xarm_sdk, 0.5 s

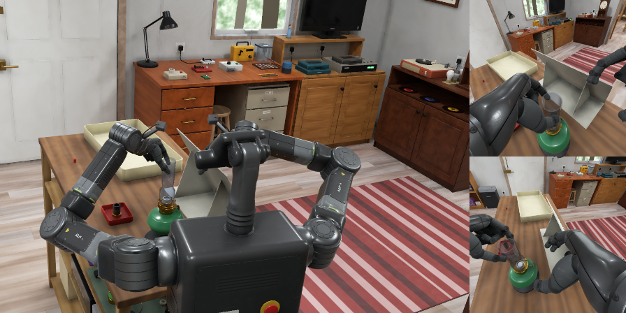R 488 -57 322, 19 51 -84, 94 -35 0, 70, tips 15 4 124, 24 89 125, 7 89 125, -10 40 66, -22 39 59. L 542 45 298, -5 -54 -84, -96 26 -11, 23, tips 16 -20 124, 15 -71 125, 6 -45 63, -10 -43 56, -22 -41 51. Base. Camera -918 390 1049, 84 -33 -42, -32 -94 10
right.set_servo_cartesian([487.8, -57.1, 322.2, 179.9, -33.0, 69.6])
right.set_gripper_position(616)
right.move_thumb(14.6, 4.5, 124.3)
right.move_index(24.1, 89.0, 125.4)
right.move_middle(6.5, 89.0, 125.4)
right.move_ring(-10.2, 40.1, 65.8)
right.move_little(-21.8, 39.4, 59.3)
left.set_servo_cartesian([542.0, 44.5, 298.3, -172.4, -32.4, -109.4])
left.set_gripper_position(200)
left.move_thumb(16.2, -20.5, 124.4)
left.move_index(15.0, -70.8, 125.0)
left.move_middle(6.5, -45.3, 63.0)
left.move_ring(-10.2, -42.7, 55.7)
left.move_little(-21.7, -41.5, 51.3)
base.move(0.0, 0.0, 0.0)

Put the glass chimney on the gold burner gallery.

right.move_index(24.0, 88.9, 125.4)
right.move_ring(-10.3, 40.7, 65.8)
right.move_little(-21.2, 39.5, 58.7)
left.set_servo_cartesian([539.1, 43.9, 295.3, -172.4, -32.4, -109.4])
left.set_gripper_position(64)
left.move_thumb(16.8, -42.5, 119.4)
left.move_index(18.3, -49.9, 119.1)
left.move_ring(-10.4, -42.6, 55.7)
left.move_little(-21.3, -41.4, 51.3)
base.move(0.2, 0.0, 0.0)
